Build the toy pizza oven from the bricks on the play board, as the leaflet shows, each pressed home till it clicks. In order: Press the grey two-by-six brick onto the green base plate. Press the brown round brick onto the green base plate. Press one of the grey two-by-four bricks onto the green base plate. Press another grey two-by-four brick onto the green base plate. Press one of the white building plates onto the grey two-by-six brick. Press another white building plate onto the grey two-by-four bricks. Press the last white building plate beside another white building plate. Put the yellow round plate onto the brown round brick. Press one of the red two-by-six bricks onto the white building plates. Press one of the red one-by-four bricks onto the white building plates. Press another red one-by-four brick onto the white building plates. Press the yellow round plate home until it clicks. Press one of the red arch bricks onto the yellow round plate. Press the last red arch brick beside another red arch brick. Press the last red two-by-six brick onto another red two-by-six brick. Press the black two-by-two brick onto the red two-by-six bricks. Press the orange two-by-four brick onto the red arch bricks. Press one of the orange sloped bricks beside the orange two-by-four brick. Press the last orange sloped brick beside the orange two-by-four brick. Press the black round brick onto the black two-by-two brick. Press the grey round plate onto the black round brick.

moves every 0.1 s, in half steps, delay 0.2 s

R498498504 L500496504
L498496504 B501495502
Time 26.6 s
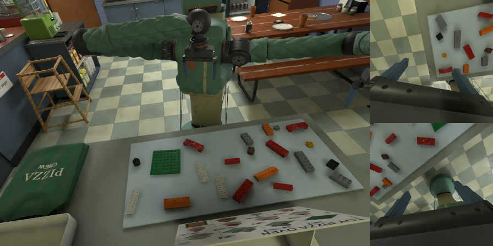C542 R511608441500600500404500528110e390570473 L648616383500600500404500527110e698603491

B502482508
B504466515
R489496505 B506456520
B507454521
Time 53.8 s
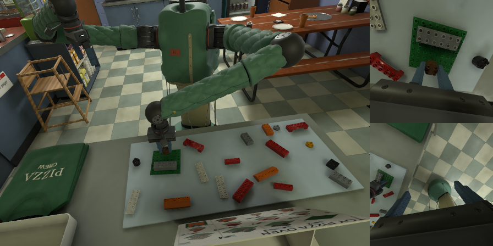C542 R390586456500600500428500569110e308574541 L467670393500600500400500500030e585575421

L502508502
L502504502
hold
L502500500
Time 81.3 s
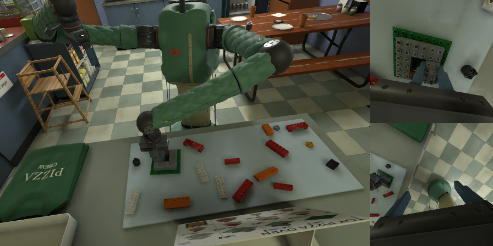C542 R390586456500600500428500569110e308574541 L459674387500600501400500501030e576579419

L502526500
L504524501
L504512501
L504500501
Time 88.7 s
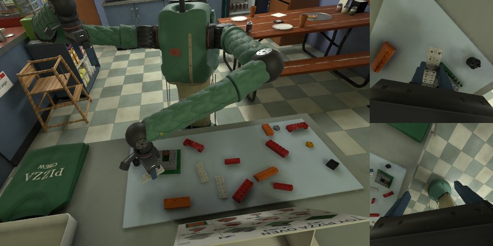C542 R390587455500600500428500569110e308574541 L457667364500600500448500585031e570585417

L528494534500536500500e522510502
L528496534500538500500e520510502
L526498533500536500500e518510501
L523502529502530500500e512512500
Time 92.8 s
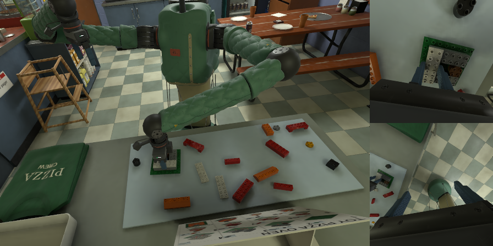C542 R390586455500600500428500569110e308574541 L467671377500600500501500600031e584585419

L502498500
hold
hold
hold
L506480501500498502500
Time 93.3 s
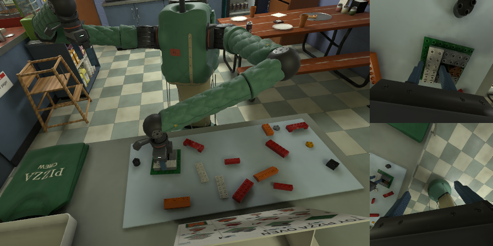C542 R390586455500600500428500569110e308574541 L467671377500600500501500600041e584585419

L512464500500494502500
L540462493500488500500
L568474486500482500540e542492512
L591488481500478500540e560496518
L600498478500476500540e562506518
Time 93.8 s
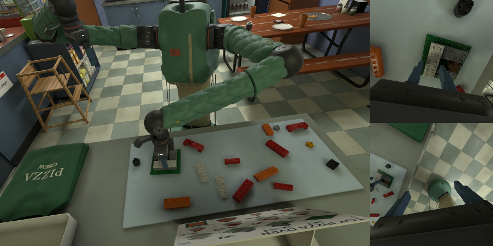C542 R390587455500600500428500569110e308574541 L469667377499600500498500600041e587584420

L601508481500478500540e565514521
L597510480500480500535e559518519
L583510483e548514517
L564510486
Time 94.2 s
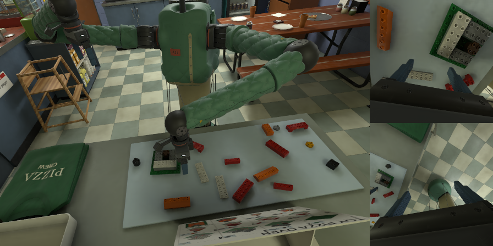C542 R390586455500600500428500569110e308574541 L490666372500600499480500598093e603583425

L544510492500500500500
L527510497
L515506499
hold
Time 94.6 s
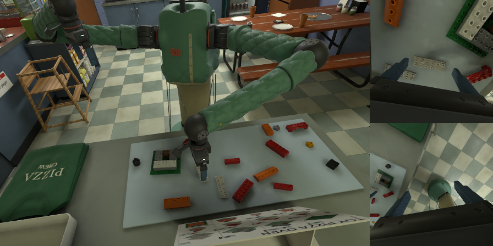C542 R390586456500600500428500569110e308574542 L503668369499600500476500597110e612585429

hold
L502498502
hold
hold
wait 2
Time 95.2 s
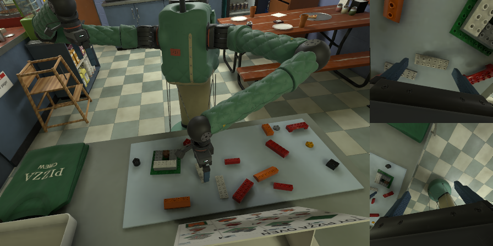C542 R390587455500600500428500569110e308574542 L505670369500600500476500597110e614585429

hold
L502498502
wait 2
L502510502
L502522502500498500500
L502528502
L502526502
L502520502
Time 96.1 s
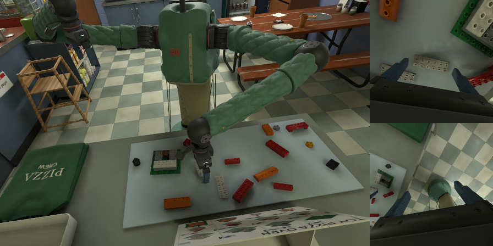C542 R390586456500600500428500569110e308574542 L505673369500600500475500597110e613587429

L502512500e481508490
L502504500
L502500502500500500500
hold
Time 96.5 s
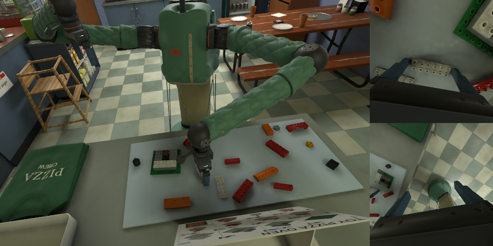C542 R390587455500600500428500569110e308574542 L505677369500600500475500597110e613588429

L502496500500500500460
L502496500500500500460
L502496502500500500460
L504498503500500500460
L504498501500500500490
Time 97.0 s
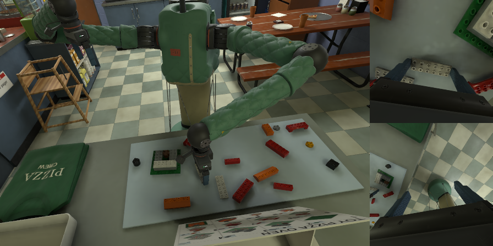C542 R390586455500600500428500569110e308574542 L505677369500600500475500597095e612588428

L502498500500500500490
L502498502500500500490
hold
hold
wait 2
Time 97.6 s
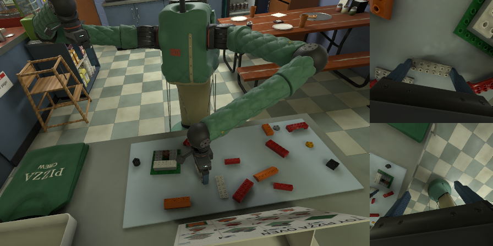C542 R390587455500600500428500569110e308574542 L505677369500600500475500597095e612588428

L500482502500498500500
L497468504500492500500
L491462506500484502500
L486464510500474502500
L477466512500468500500
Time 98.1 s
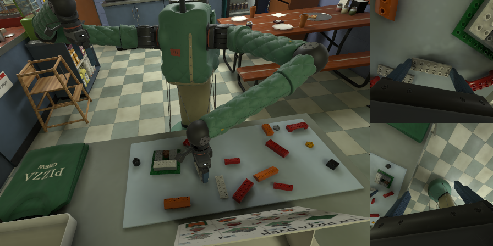C542 R390587455500600500428500569110e308574542 L504674369500600500471500596095e612587429

L473472513500466500500e468484488
L468476516500464500500
L466478518500464500500
L464482520500464500500
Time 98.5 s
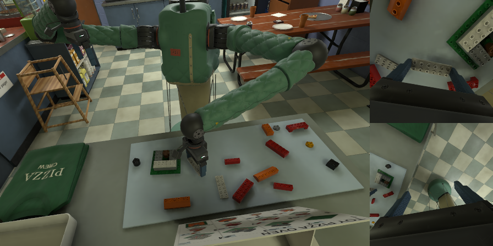C542 R390586456500600500428500569110e308574542 L500668371500600500453500588095e610584428

L464486520500464500500
L464490520500464502500
L464490518500464502500e462494487
L462492519500462500500
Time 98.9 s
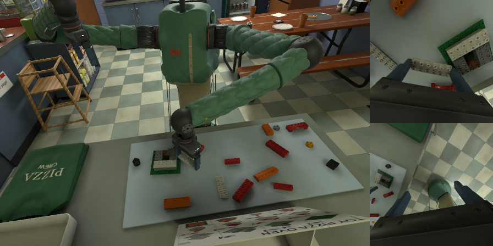C542 R390587455500600500428500569110e308574541 L491665375500600500429500571095e605581426

L460492519500464500500
L462496519500464502500
L462496519500464502500
L462500519500464500500e454502485
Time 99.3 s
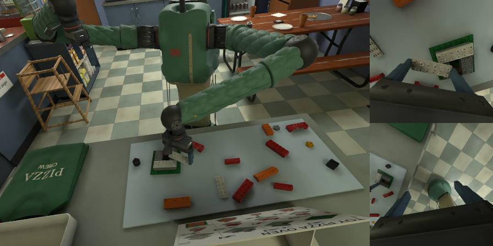C542 R390587455500600500428500569110e308574541 L483664379500600500413500549095e599578424

L464500520500464500500e456496487
L462502519500464500500
L464502518500464502500
L468504516500470502500
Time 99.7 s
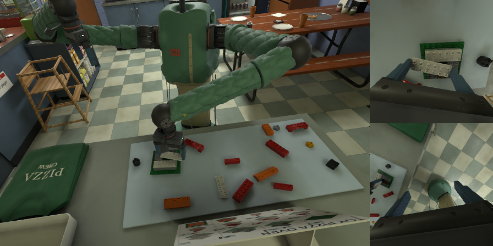C542 R390587455500600500428500569110e308574541 L475664382500600499403500525095e592577422

L477504512500476502500
L486504510500484500500
L493504507500490500500
L497502504500494500500
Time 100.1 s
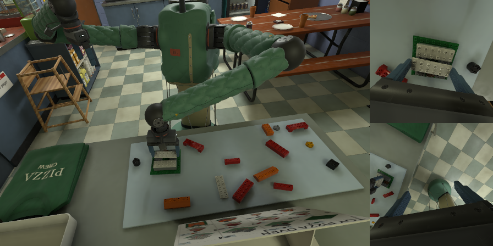C542 R390587455500600500428500569110e308574541 L468666385500600499400500504095e586577421

hold
hold
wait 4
L504508501
L504518501502498500500e485518493
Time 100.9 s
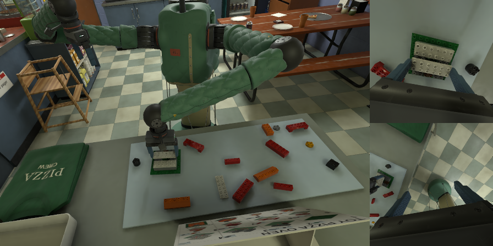C542 R390587455500600500428500569110e308574541 L467667386500600500400500501095e585577421

L504518501e483516493
L502510500
L502504500
L502504502
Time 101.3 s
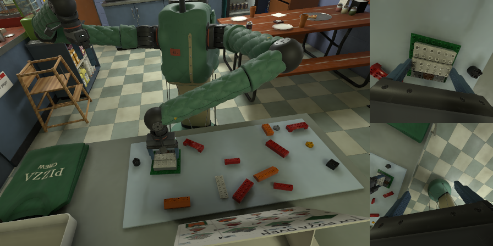C542 R390587455500600500428500569110e308574541 L467670385500600501400500500095e584578420

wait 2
L502512502
L504522503
L504530503
L504536503
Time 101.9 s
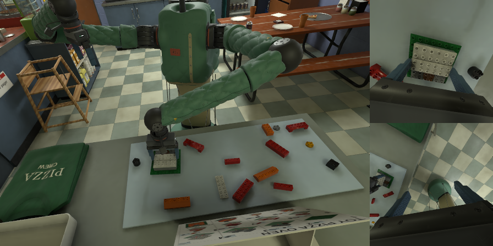C542 R390586456500600500428500569110e308574541 L467670385500600500400500500095e584579420

L502532502
L504530503
L504514503
L504500503
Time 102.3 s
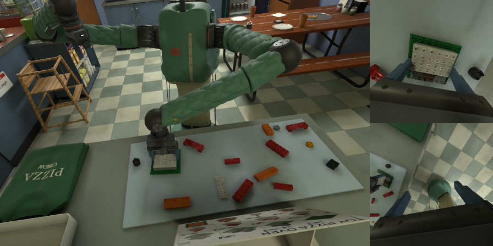C542 R390586456500600500428500569110e308574541 L467671385500600500400500500095e584580420

L504496503e490500498
hold
hold
hold
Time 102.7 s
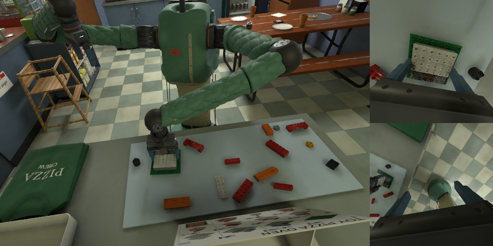C542 R390587455500600500428500569110e308574541 L467671385500600500400500500095e584579420

hold
L502496502
hold
L502494502
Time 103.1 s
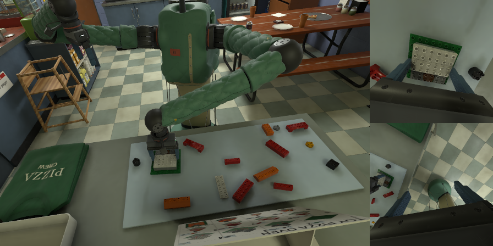C542 R390586455500600500428500569110e308574541 L467671385500600500400500500095e584579420

hold
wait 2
L502498500500500500510
hold
hold
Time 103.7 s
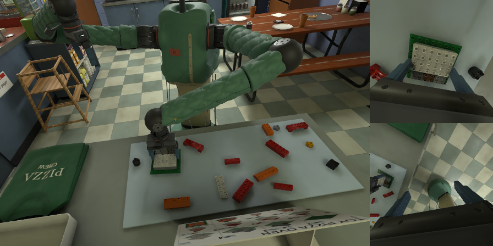C542 R390586455500600500428500569110e308574541 L467671385500600500400500500095e584579420

hold
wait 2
L504480503500504500500
L504464501500510500500
L509450498500518500500
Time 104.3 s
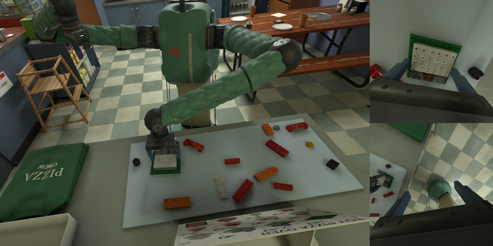C542 R390586455500600500428500569110e308574541 L467671385500600501400500500105e584579420

L516450493500526500505
L529454485500532500500
L543464478500536500500e523498506
L552476471500538500500e527502507
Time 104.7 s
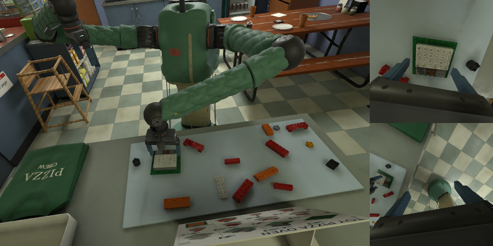C542 R390587455500600500428500569110e308574541 L468664385500600501400500509105e587576421

L557486468500538500500e531508508
L557496468500538500500
L557500468500536500500
L557502468500538500500
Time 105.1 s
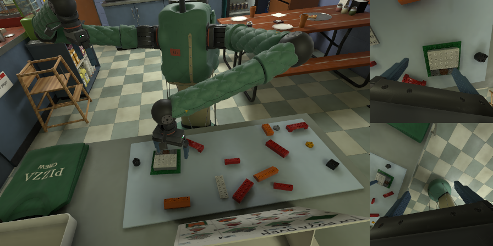C542 R390587455500600500428500569110e308574541 L477658380500600501406500535110e594575424

L557506470500538500500
L557508470498538500500e522518504
L557510468498536500500e520518504
L555508470500536500500e518520503
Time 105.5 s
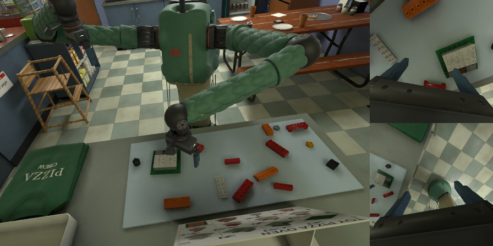C542 R390586455500600500428500569110e308574541 L490658372500600501421500562110e602579426

L557512470500538500500e518522503
L555512470500538500500e516522503
L557514468500536500500e516524503
L555514470500536500500e514524503
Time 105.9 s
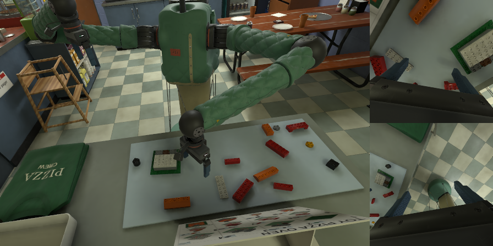C542 R390587455500600500428500569110e308574542 L501661365500600500441500581110e609581428

L555514470498536502500e514522503
L554516472498538502500
L552518473500536500500
L546516474500530500500
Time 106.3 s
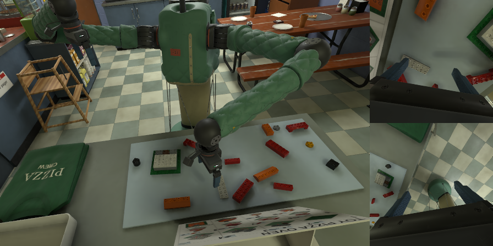C542 R390586455500600500428500569110e308574542 L512665358500600500465500594110e615584430

L536514480500524500500
L525510488498518500500
L515506495498512500500
L507502497
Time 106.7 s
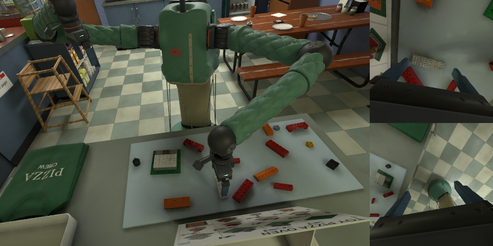C542 R390587455500600500428500569110e308574542 L522668353500600500487500599110e619588432

L504500499500502500500
hold
hold
hold
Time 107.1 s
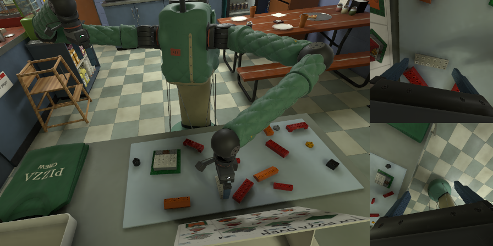C542 R390586456500600500428500569110e308574542 L523670352500600500492500600110e619589432

hold
L502498502
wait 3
L502508502500498500500e483504491
L500520502
L500528502
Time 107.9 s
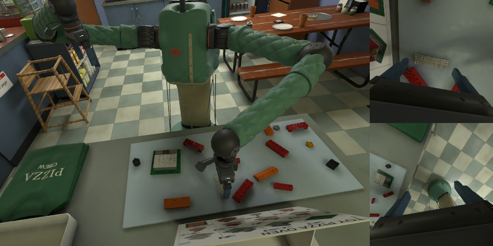C542 R390587455500600500428500569110e308574542 L523670352500600500492500600110e619589432

L500528502
L502520502
L502512502
hold
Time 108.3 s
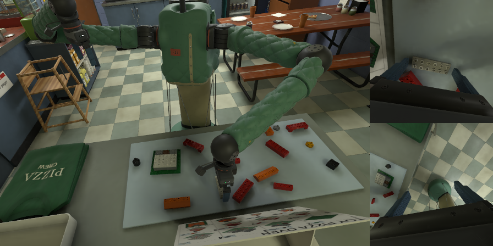C542 R390587455500600500428500569110e308574542 L523676352500600500491500600110e618591431

hold
L500496500500500500460
L500498500500500500460
L502498502500500500460
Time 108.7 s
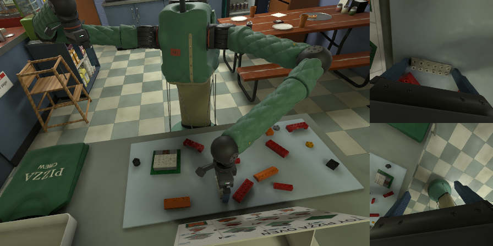C542 R390586456500600500428500569110e308574542 L523677352500600500491500600110e618592431

L502498502500500500460
L502496502500500500490
L502496502500500500490
L502498502500500500490
hold
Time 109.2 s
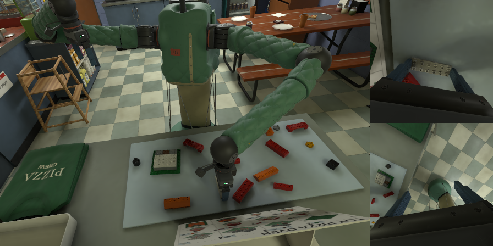C542 R390587455500600500428500569110e308574542 L523677352500600500491500600095e618592431

hold
L502496500
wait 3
L497482507500496500500
L490468512500492500500
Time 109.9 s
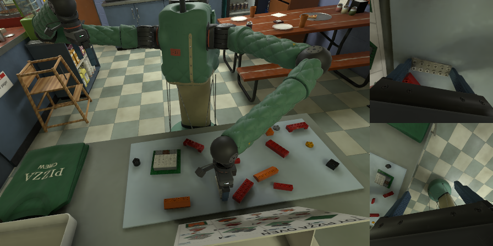C542 R390586455500600500428500569110e308574542 L523677352500600500491500600095e618592431

L478464520500482500500e483488493
L468466527500474500500e476484489
L459470531500468500500e476488489
L456476536500464500500e476490489
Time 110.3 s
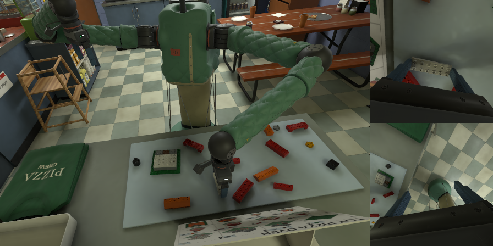C542 R390586455500600500428500569110e308574542 L521673354500600500485500599095e618590431

L454478538500462502500e470490486
L454480538500462502500
L454484540500464500500
L454486540500464500500
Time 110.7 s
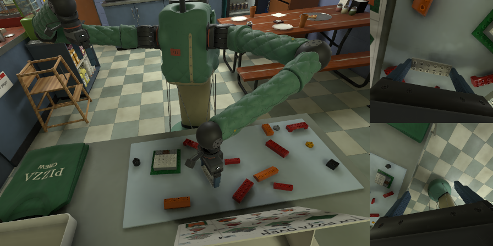C542 R390587455500600500428500569110e308574542 L511668361500600500461500592095e615585430

L452486540500462500500
L452486540502462500500e462492485
L452488540500464502500e460490484
L454490538500464502500e460494484
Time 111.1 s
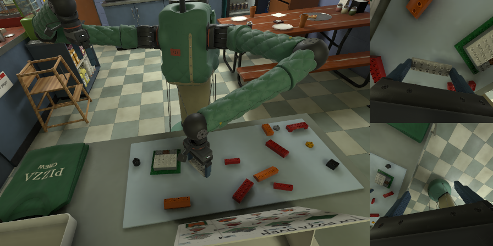C542 R390587455500600500428500569110e308574542 L503665367500600500440501580095e610583428

L454494540500464500500e458496484
L452494540500462500500
L452494540500464500500
L452494540500464502500
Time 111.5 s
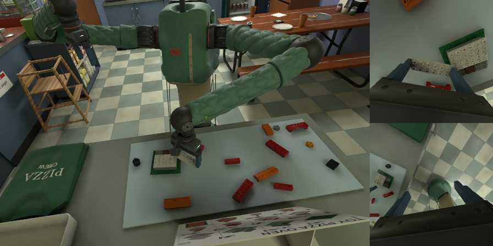C542 R390587456500600500428500569110e308574542 L491664376500600500419500558095e604580426

L454496540500464502500e456498485
L454498540500462500500e450496484
L452500540500464500500e448498484
L452502540500464500500e452498487
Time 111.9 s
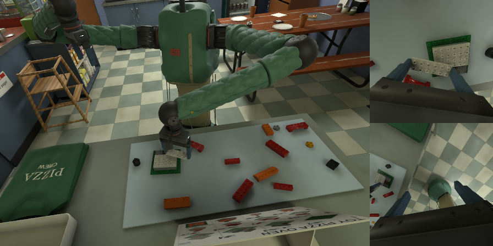C542 R390587455500600500428500569110e308574541 L480663384500600500406500535095e597578424

L461504535500468502500
L470506527500476502500
L482508517502484500500
L492508511502490500500
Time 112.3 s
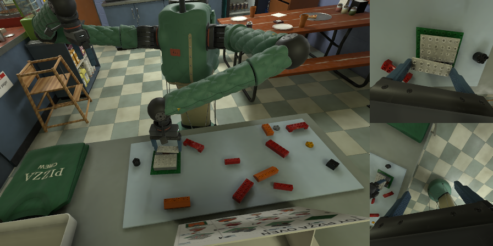C542 R390587455500600500428500569110e308574541 L470664392500600499400501510095e589576422

L497504506500494500500
hold
hold
hold
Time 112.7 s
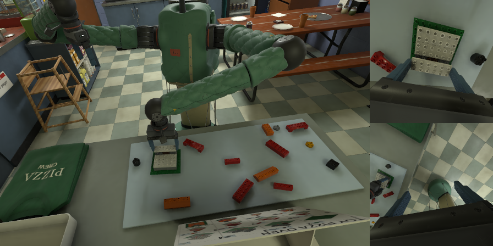C542 R390587455500600500428500569110e308574541 L467666394500600500400500501095e587577421

hold
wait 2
L504510499500498502500
L505522497502498502500
L505520497
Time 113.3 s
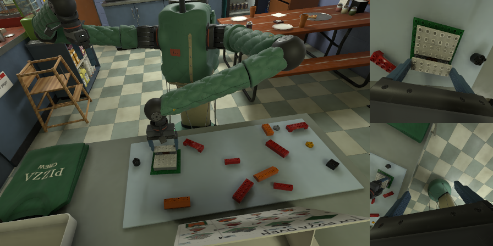C542 R390587455500600500428500569110e308574541 L467666394500600500400500501095e586577421

L502510498
L502504500
L502502502
hold
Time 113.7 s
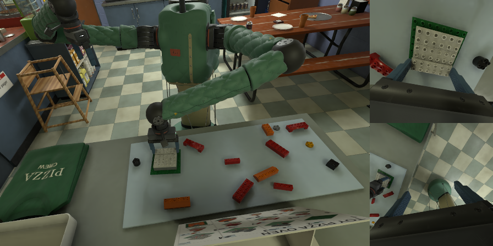C542 R390587455500600500428500569110e308574541 L468670393499600501400499500095e587579421

hold
L504514503
L504524503e489518494
L504532503e487520493
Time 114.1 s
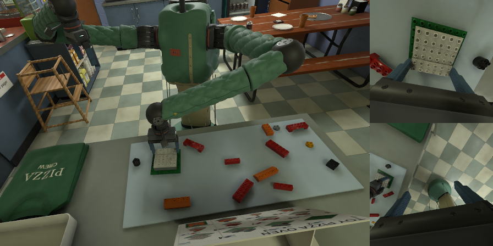C542 R390587456500600500428500569110e308574541 L467670393500600500400500500095e587580421

L504538503
L504534503
L504530503
L504514503
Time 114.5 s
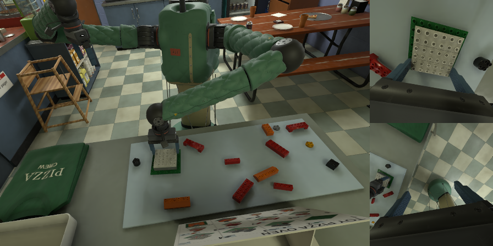C542 R390586456500600500428500569110e308574541 L467671393500600500400500500095e586580420

L504500503
L504496503
hold
hold
